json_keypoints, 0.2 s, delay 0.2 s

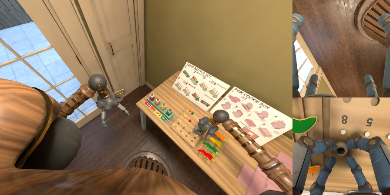R 490 -335 48, 0 0 -100, 93 36 0, 41, tips 0 -31 179, 31 0 179, 0 30 178, -31 0 179. L 365 339 268, -1 0 -100, 0 -100 0, 195, tips 0 110 179, 110 0 179, 0 -110 179, -110 0 179. Base. Camera 102 21 935, 54 16 -83, 29 -96 0
{"right": {"points": [490.7, -335.0, 167.7, 461.5, -345.7, 47.8, 518.9, -323.7, 47.6], "thumb": [0.0, -30.7, 178.7], "index": [30.8, -0.5, 178.7], "middle": [0.4, 30.3, 178.4], "ring": [-30.7, 0.0, 178.7]}, "left": {"points": [365.6, 339.6, 388.4, 365.0, 231.7, 268.6, 365.0, 447.1, 268.2], "thumb": [0.0, 109.8, 178.8], "index": [109.8, 0.0, 178.8], "middle": [0.0, -109.8, 178.8], "ring": [-109.8, 0.0, 178.8]}, "base": [0.0, 0.0, 0.000]}

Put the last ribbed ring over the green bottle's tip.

{"right": {"points": [490.7, -336.1, 153.2, 462.5, -346.5, 33.1, 519.5, -324.7, 33.3], "thumb": [0.0, -30.5, 178.7], "index": [30.7, -1.1, 178.6], "middle": [0.9, 30.2, 178.4], "ring": [-30.6, -0.1, 178.7]}, "left": {"points": [365.7, 339.6, 388.3, 365.2, 231.7, 268.6, 365.1, 447.1, 268.1]}, "base": [-0.1, 0.0, 0.000]}
